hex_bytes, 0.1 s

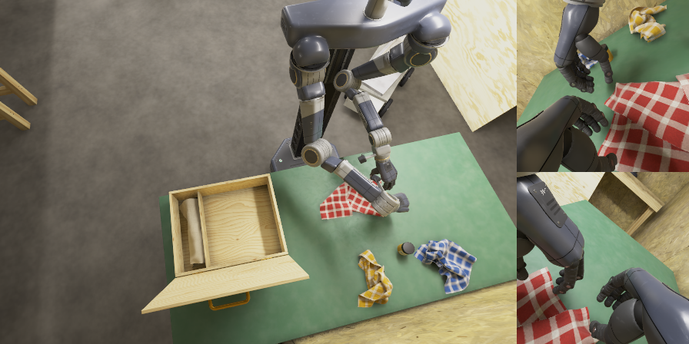R 549 1138 332, 3 100 6, 96 -5 28, 30, tips 15 25 124, 21 69 125, 3 69 125, -13 69 122, -28 71 109. L 524 1163 435, -1 100 -7, -54 5 84, 41, tips 14 -19 124, 22 -75 126, 3 -75 126, -13 -75 122, -28 -77 109. Base. Camera 2060, 0 92 39, 100 0 0

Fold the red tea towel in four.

7F98057EA800800800A2C8027F37FF7FF80C7FE80080080080081980080081780080B80081980B80480075580981C7FD7FF7EC7FF7FD7EF8018007F28007FF7ED803800800800
